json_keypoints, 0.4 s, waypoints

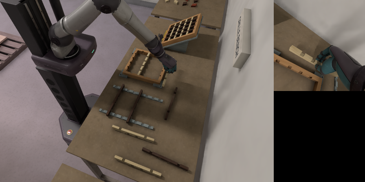R 592 207 886, 3 5 -100, 100 -1 3, 7, tips 15 33 124, 24 55 126, 7 56 125, -9 40 62, -20 38 54. Base. Camera 680 -572 1697, -21 56 -80, 93 36 0
{"arm": {"points": [588.3, 201.8, 1006.0, 578.4, 207.4, 885.8, 605.3, 207.3, 886.5], "thumb": [14.9, 33.4, 124.0], "index": [23.7, 55.2, 125.6], "middle": [6.7, 55.6, 125.0], "ring": [-9.4, 40.0, 61.6], "little": [-20.1, 37.9, 54.4]}, "base": [0.0, 0.0, 0.000]}

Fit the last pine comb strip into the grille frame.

{"arm": {"points": [478.2, 248.3, 997.0, 472.0, 256.7, 877.0, 492.0, 256.5, 877.7], "thumb": [16.9, 48.8, 118.8], "index": [21.8, 46.5, 121.9], "middle": [5.9, 48.1, 121.3], "ring": [-9.6, 40.1, 62.4], "little": [-20.0, 38.4, 54.9]}, "base": [0.0, -0.1, 0.000]}
